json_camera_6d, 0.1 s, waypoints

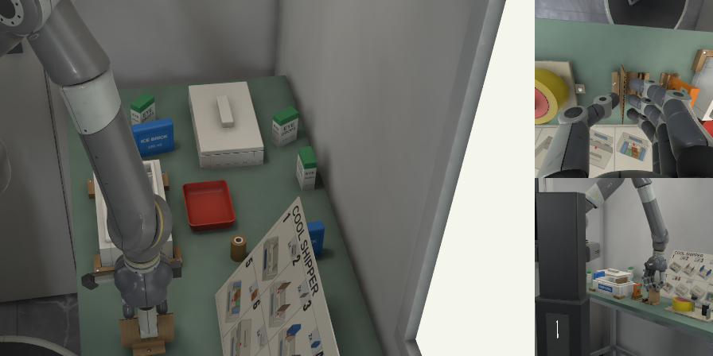R -219 250 1614, -6 65 76, -19 -75 63, 13, tips 0 -19 176, 30 17 178, 0 17 178, -30 17 178. Base. Camera 1394, 4 -72 -69
{"arm": {"position": [-0.219, 0.250, 1.614], "rotation": [-0.980, 0.101, -0.169, -0.187, -0.752, 0.633], "gripper": 0.013, "thumb": [0.000, -0.019, 0.176], "index": [0.030, 0.017, 0.178], "middle": [0.000, 0.017, 0.178], "ring": [-0.030, 0.017, 0.178]}, "base": [0.000, 0.000, 0.000]}

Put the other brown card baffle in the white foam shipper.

{"arm": {"position": [-0.219, 0.252, 1.615], "rotation": [-0.980, 0.102, -0.172, -0.190, -0.747, 0.638], "gripper": 0.013, "thumb": [0.000, -0.019, 0.176], "index": [0.030, 0.016, 0.178], "middle": [0.000, 0.016, 0.178], "ring": [-0.030, 0.016, 0.178]}, "base": [0.000, 0.000, 0.001]}
